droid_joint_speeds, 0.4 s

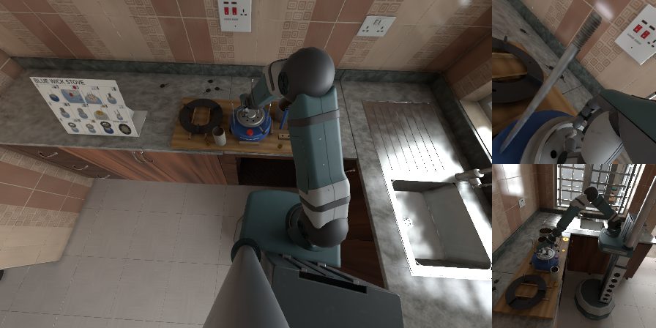R joints -29 44 103 -7 5, 586 319 131, 3 8 -100, 90 42 6, 11, tips 17 28 106, 18 63 108, 7 43 70. Torso joints 784. Base. Head 12 67. Camera -3 185 831, 38 8 -92, 20 -98 0

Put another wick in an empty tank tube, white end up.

[0.02, -0.14, 0.16, -0.02, 0.00, 0.91, 0.001, 0.003, 0.000, 0.000, -0.003, 0.000, 0.000, 0.000, 0.004, 0.000, 0.000, 0.000, 0.000, 0.00, 0.00]
